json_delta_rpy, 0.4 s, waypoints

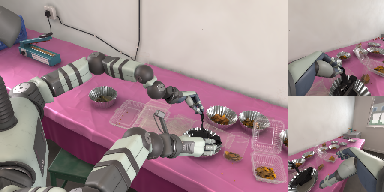R 601 -89 238, 46 65 -61, 86 -50 11, 81, tips 13 -10 103, 18 88 104, 3 89 105, -11 90 102. L 705 122 173, 54 -49 -68, -76 -64 -14, 0, tips 13 -33 105, 19 -43 106, 3 -40 105, -10 -38 102. Camera 308 -646 843, 18 79 -59, 98 -21 1

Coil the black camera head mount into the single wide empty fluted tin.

{"right": {"position": {"x": 0.3, "y": -0.2, "z": -0.2}, "thumb": {"thumb_x": 0.1, "thumb_y": -0.3, "thumb_z": 0.1}, "index": {"index_x": -0.1, "index_y": 0.7, "index_z": 0.0}, "middle": {"middle_x": 0.1, "middle_y": 0.2, "middle_z": 0.0}, "ring": {"ring_x": 0.1, "ring_y": -0.4, "ring_z": 0.0}}, "left": {"position": {"x": -25.1, "y": -44.1, "z": -67.2}, "thumb": {"thumb_x": 5.1, "thumb_y": -36.6, "thumb_z": -22.3}, "index": {"index_x": -3.9, "index_y": 23.8, "index_z": -13.4}, "middle": {"middle_x": 1.1, "middle_y": 9.6, "middle_z": -5.9}, "ring": {"ring_x": 0.0, "ring_y": -0.6, "ring_z": -0.1}}}
